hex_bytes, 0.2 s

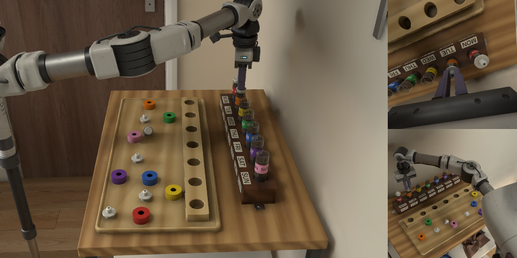R 149 565 1169, 1 100 0, 10 0 100, 11. Base. Camera 696, 1 53 85, 100 -2 0

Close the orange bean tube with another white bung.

8017FF7DA8067F5800C20800800800
